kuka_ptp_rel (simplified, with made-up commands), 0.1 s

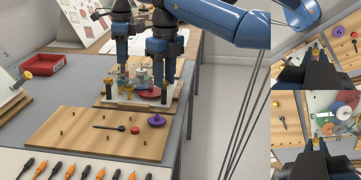R joints -18 11 89 0 -101 -167, 486 -82 85, 0 0 -100, -9 100 0, 25. L joints -29 -11 115 0 -103 167, 327 79 84, 0 0 -100, 67 74 0, 29. Torso joints 831. Base. Camera 205 939 440, 21 -89 -40, -97 -22 -1

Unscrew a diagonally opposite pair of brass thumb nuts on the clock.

R: GRIP(39.8)
L: PTP_REL {A1 0.00, A2 0.03, A3 -0.03, A4 0.00, A5 -0.02, A6 0.24}
L: GRIP(34.2)
